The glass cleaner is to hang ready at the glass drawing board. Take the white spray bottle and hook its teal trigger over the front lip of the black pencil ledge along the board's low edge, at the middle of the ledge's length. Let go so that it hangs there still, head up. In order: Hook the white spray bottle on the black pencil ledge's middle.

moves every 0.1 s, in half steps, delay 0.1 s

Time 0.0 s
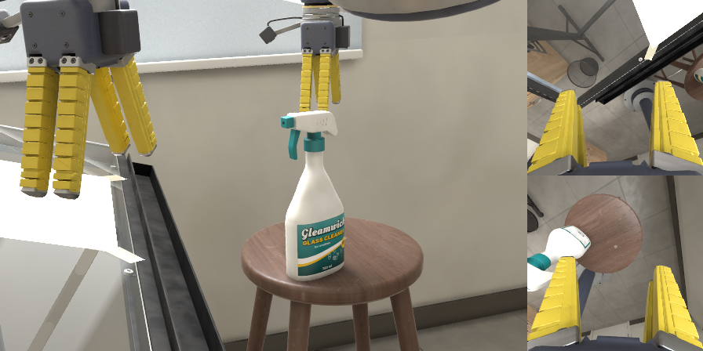C517 R523550510500600500526500597110e597494554 L460538380500600500526500597110e516489316

hold
R499486490500496500500
R497462475500488500500
R492448447500468500500
R487450418500444500500
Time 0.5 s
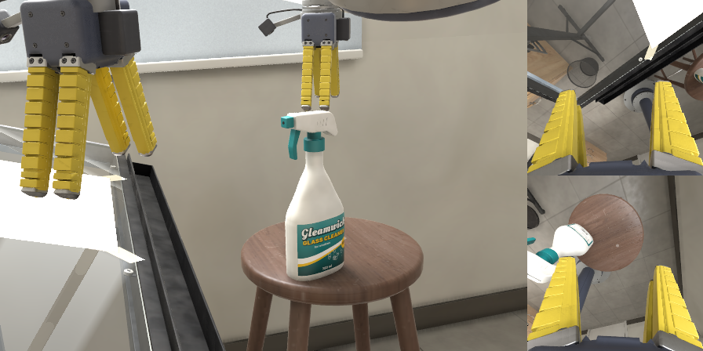C517 R522543505500600500516500599110e593490554 L460538380500600500526500597110e516489316

R483462399500430500500e439494451
R484476394500428500500e438506441
R485490402500434500500e446512440
R487500416500444500500e456514445
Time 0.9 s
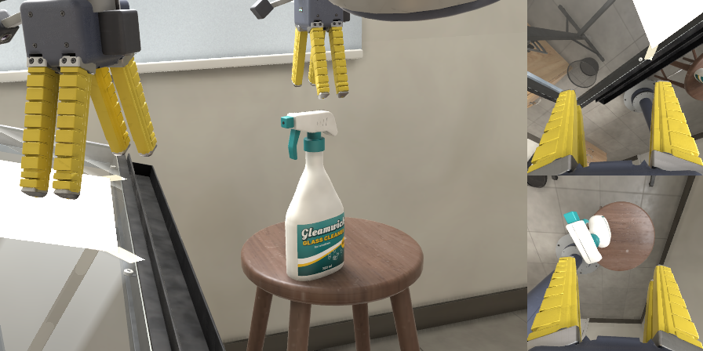C517 R519538484500600500466500594110e581490543 L460538380500600500526500597110e516489316

R490506432500456500500e467518452
R492510449500468500500e478518461
R496508467500480500500
hold
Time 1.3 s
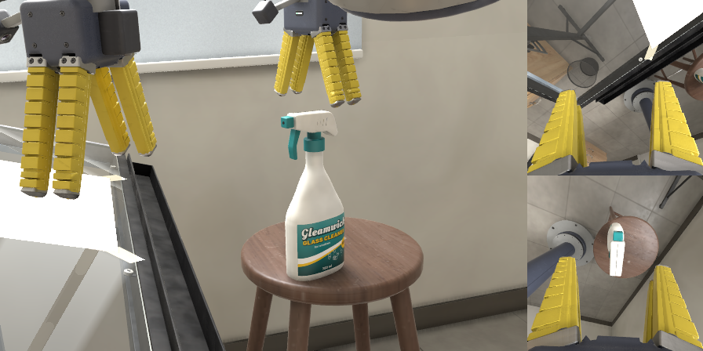C517 R517539473500600500444500583110e576493535 L460538380500600500526500597110e516489316

hold
R500500500
R500500500500500500460
R500510502500500500460
R499526508500498500460
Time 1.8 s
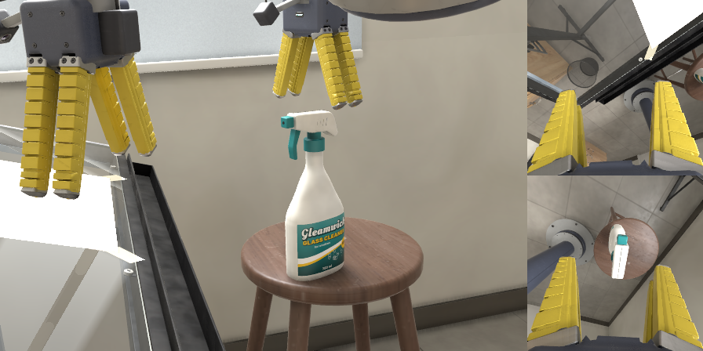C517 R517539472500600500443500582110e576494534 L460538380500600500526500597110e516489316

R501536510
R499536508500498500460
R500532504500498500468
R500528500e511528491
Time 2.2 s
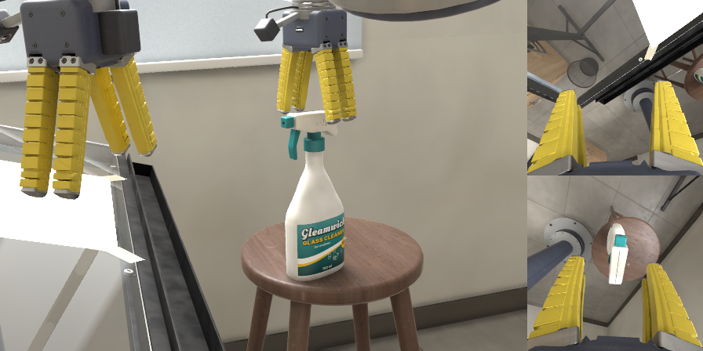C517 R517547474500600500442500581073e578499533 L460538380500600500526500597110e516489316

R500518500
hold
hold
hold
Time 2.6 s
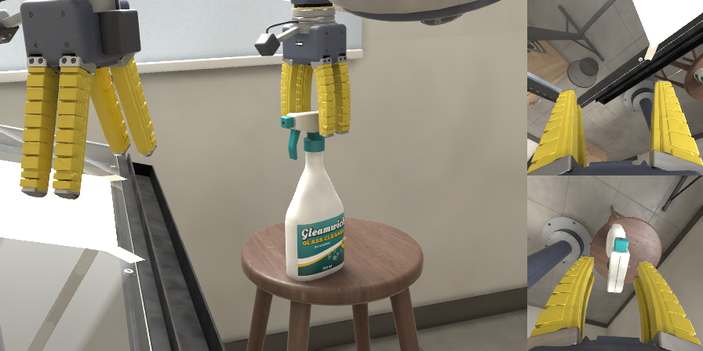C517 R517550474500600500442500581067e579501532 L460538380500600500526500597110e516489316

hold
R500500500500500500460
R500500500500500500460
R500500500500500500460
hold
R500500500500500500460
R500500500500500500460
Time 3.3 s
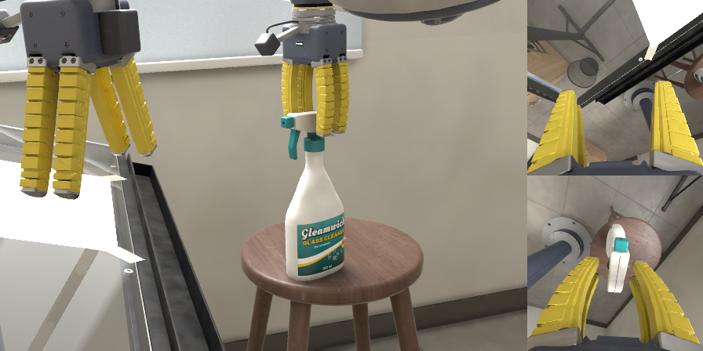C517 R517550474500600500442500581040e579501532 L460538380500600500526500597110e516489316

R500500500500500500467
hold
hold
hold
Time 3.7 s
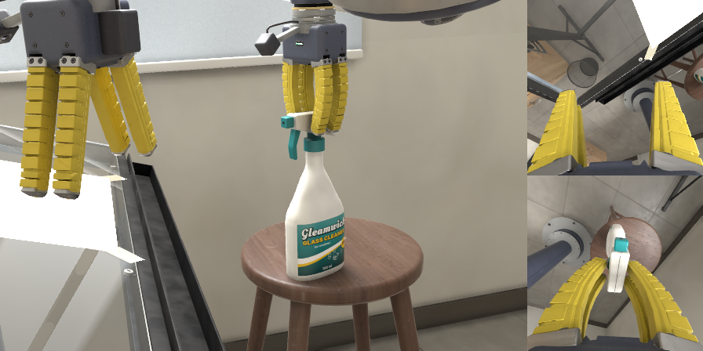C517 R517550474500600500442500581023e579501532 L460538380500600500526500597110e516489316

hold
hold
hold
hold
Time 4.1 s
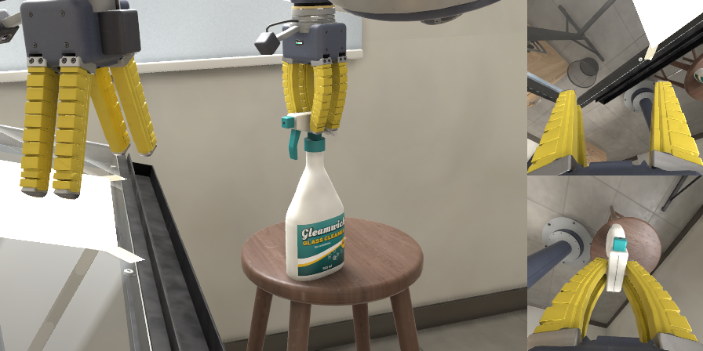C517 R517549474500600500442500581021e579501532 L460538380500600500526500597110e516489316

R502492500
R502482500
R500468500
R498460500
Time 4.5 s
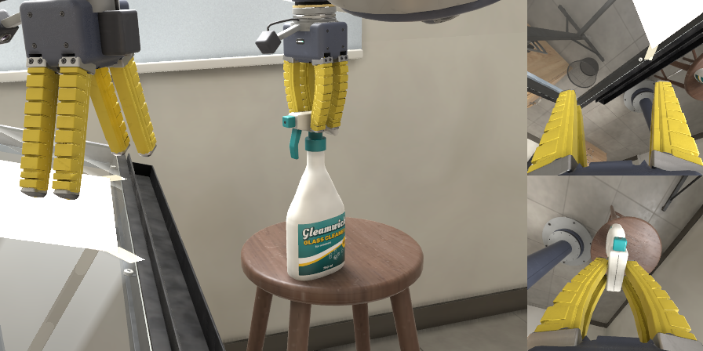C517 R518548474500600500442500581021e578499534 L460538381500600500526500597110e516489316

R498458500
R498466500
R500478500
R500490500
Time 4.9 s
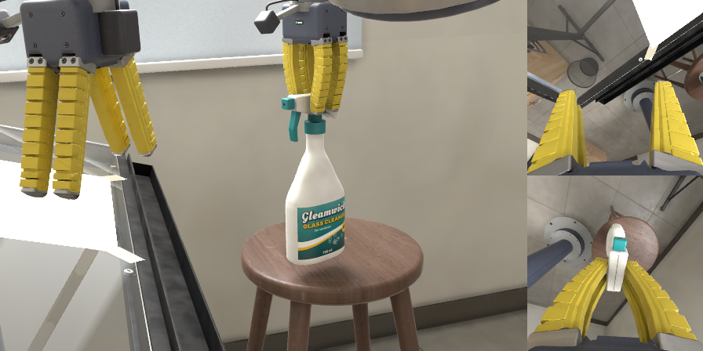C517 R517541474500600500442500581021e577494535 L460538380500600500526500597110e516489316

hold
hold
R480492480500506500500
R461488457500512500500e465496456
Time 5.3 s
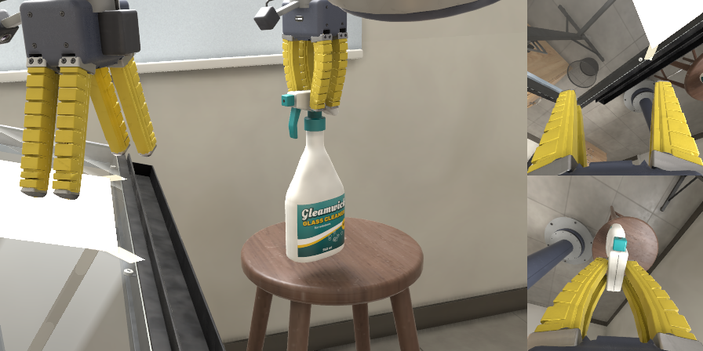C517 R516541473501600500443500582021e575494534 L460538381500600500526500597110e516489316

R441488433500520502500
R434494424500526502500
R428498423500528502500
R430498426500528502500
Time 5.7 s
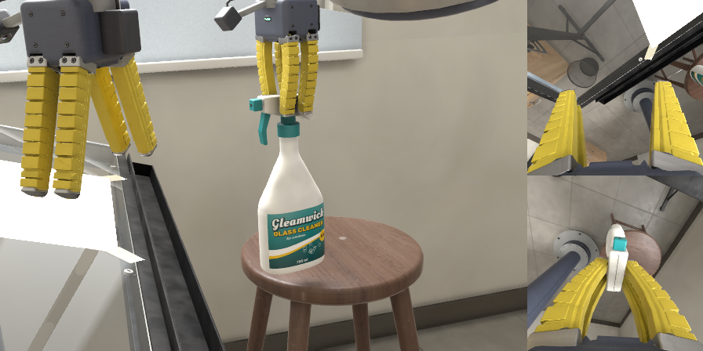C517 R503540458501600500458500591021e564491518 L460538380500600500526500597110e516489316

R438500439500524502500e463496417
R445500450500518502500e470498426
R454500463500512502500e478494441
R465498474502510502500e483490456
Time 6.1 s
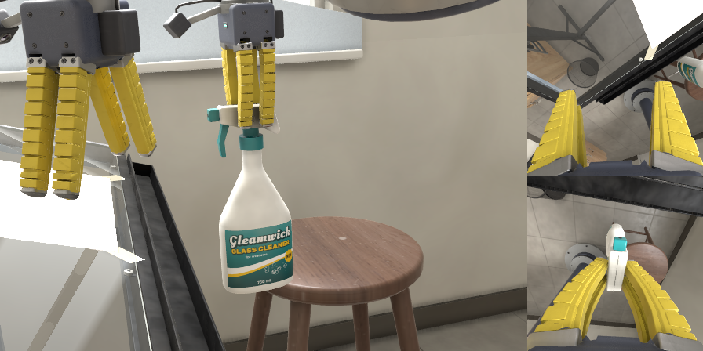C517 R491541447501600499470501596021e557490502 L460538380500600500526500597110e516489316

R479496488e491494477
Re497496494
hold
hold
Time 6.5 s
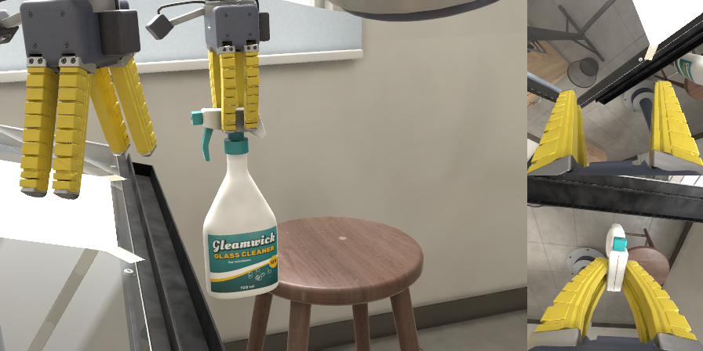C517 R488542446500600500473500596021e556490499 L460538380500600500526500597110e516489316

R492514497
R482536496500500502500
R474556495498500504500
R470562499497500506500
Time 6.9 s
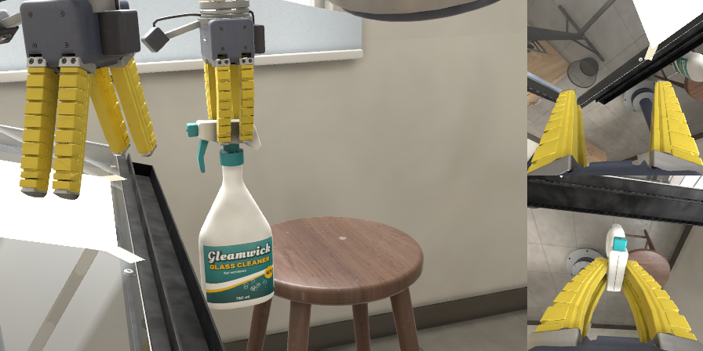C517 R484550445499600499473500596021e557493494 L460538380500600500526500597110e516489316

R468560498499500510500
R468554498499500510500
R470544497497500510500
R472536495497500510500
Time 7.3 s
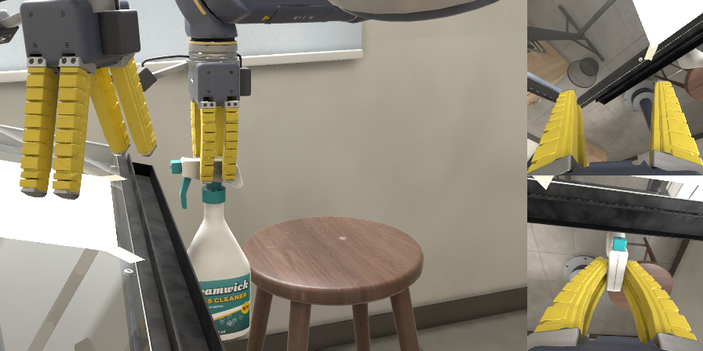C517 R479561445494600498473501596021e558498488 L460538380500600500526500597110e516489316

R478532496499500512500
R484530496496500514500
R492528497497500512500
R496526500497500512500
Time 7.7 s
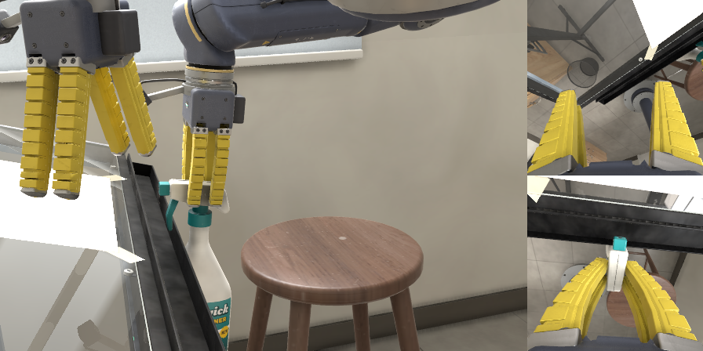C517 R475568444486599496473500596021e559501487 L460538381500600500526500597110e516489316

R498522500497500512500
R502520502497500512500
R504514502496500514500
R504510500496500516500
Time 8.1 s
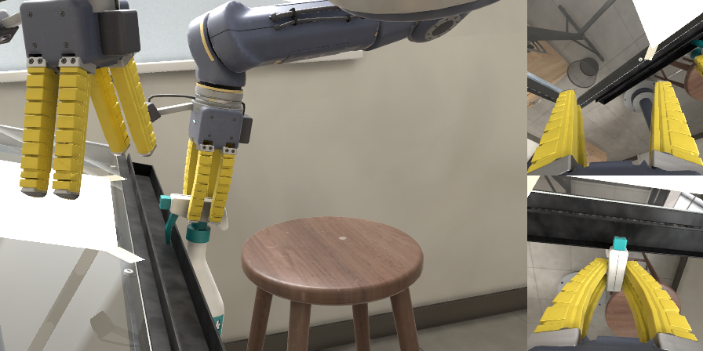C517 R475574444476597494473500596021e563506490 L460538380500600500526500597110e516489316

R506506501494500515500
R506504501494500513500
R504500500497500510500
hold
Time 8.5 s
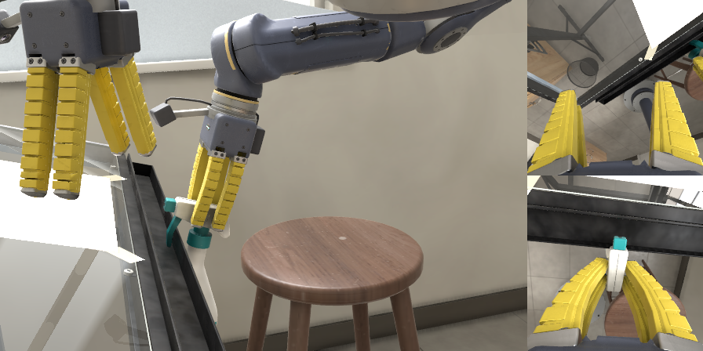C517 R476575444469595491473500596021e567511495 L460538381500600500526500597110e516489316

R500496500
hold
R500502500500500502540
R500500500500500502540
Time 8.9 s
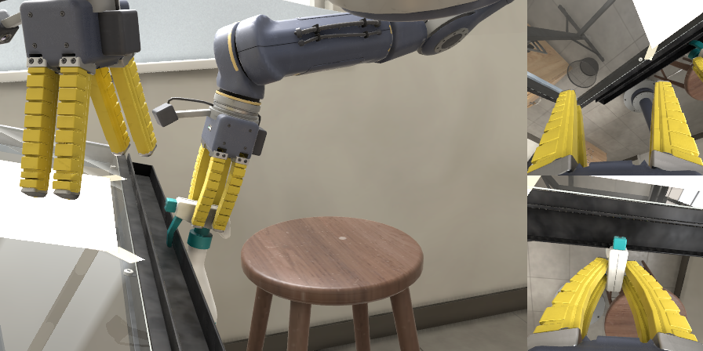C517 R476575444469595491473500596021e567511495 L460538380500600500526500597110e516489316

R500500500500500502540
R500500500500500500540
R500500500500500500540
R500500500500500500540
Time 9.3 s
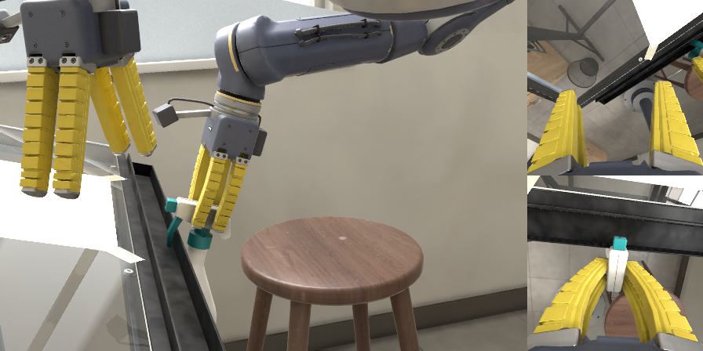C517 R476575444469595491473500596021e567511495 L460538380500600500526500597110e516489316

R500500500500500502540
R500500500500500502540
R500502500500500500540
R500500500500500500540
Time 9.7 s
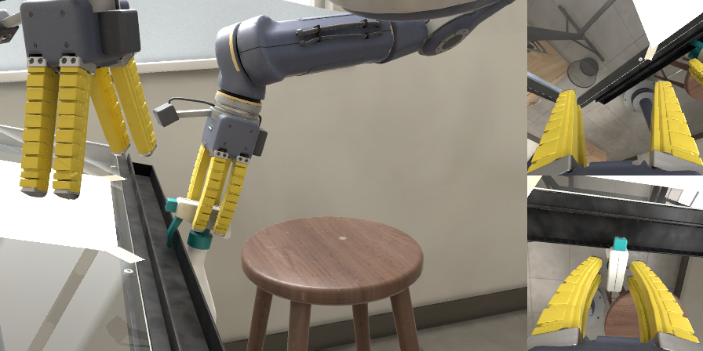C517 R476575444469595491473500596059e567511495 L460538380500600500526500597110e516489316

R500500500500500500540
R502500502500500500540
R500502502500500500540
R500500500500500500531
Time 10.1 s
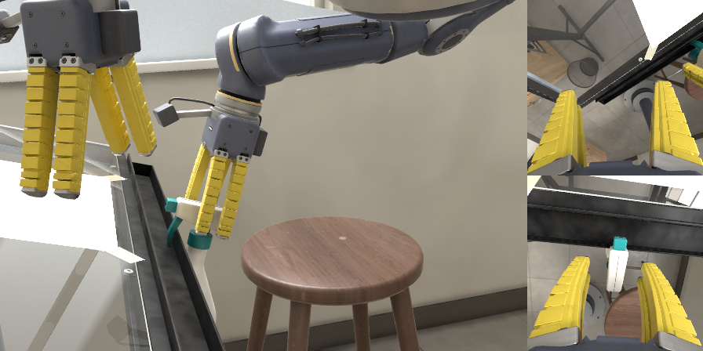C517 R476575444468594491473500596099e567511496 L460538380500600500526500597110e516489316

hold
hold
R502496500
R508474503
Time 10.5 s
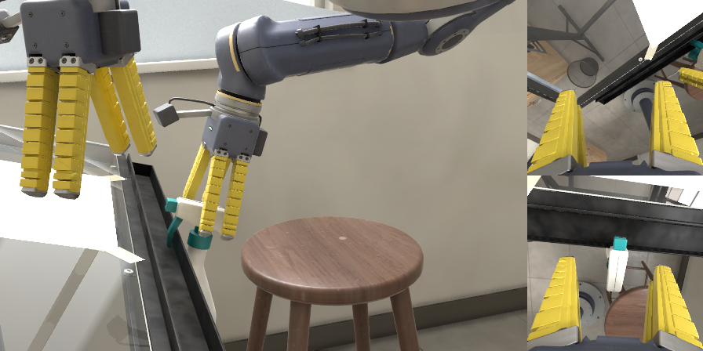C517 R477574444468594491473500596110e567511496 L460538380500600500526500597110e516489316

R515448506e500484534
R523424509
R529414507
R531412508
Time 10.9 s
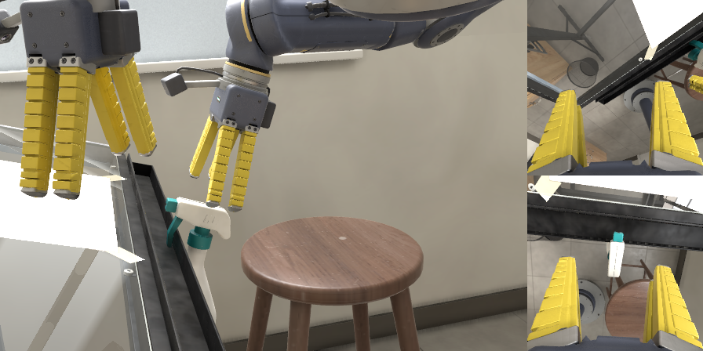C517 R481561446468594491473500596110e568507504 L460538380500600500526500597110e516489316

R527418507
R523430507
R517442506
R512466501
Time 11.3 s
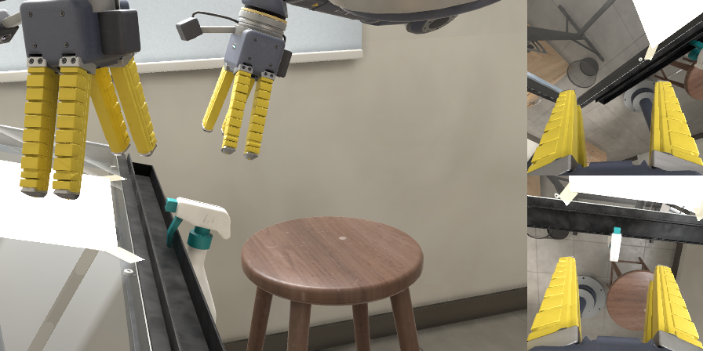C517 R486546447468594491473500596110e567502511 L460538380500600500526500597110e516489316

R504488500
hold
hold
hold
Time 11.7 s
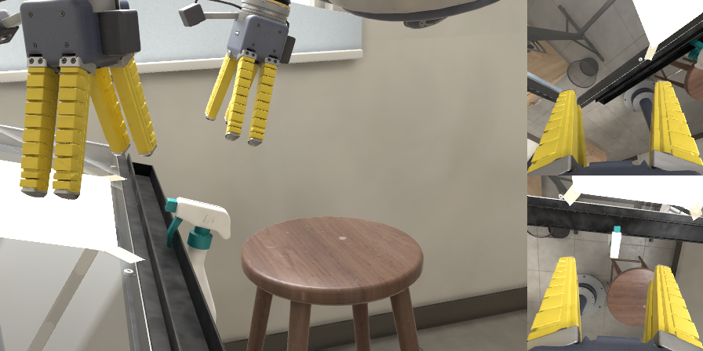C517 R486544447468594491473500596110e566501512 L460538380500600500526500597110e516489316

hold
hold
hold
hold
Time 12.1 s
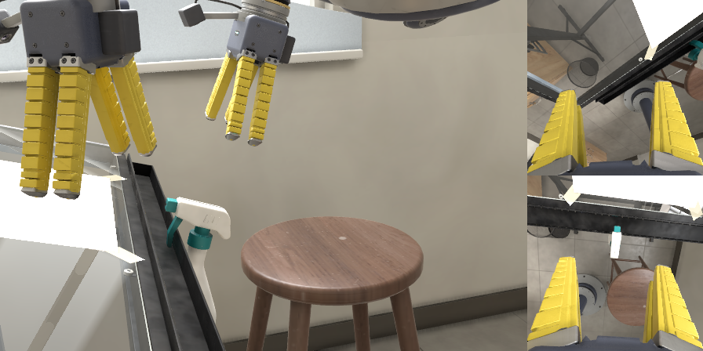C517 R486544447468594491473500596110e566501512 L460538380500600500526500597110e516489316

hold
hold
hold
hold
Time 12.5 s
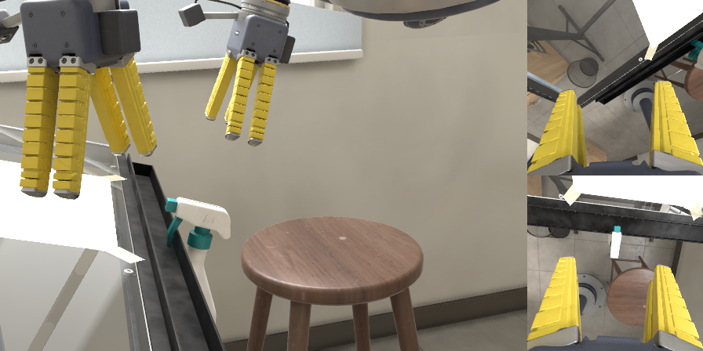C517 R486544447468594491473500596110e566501512 L460538380500600500526500597110e516489316

done
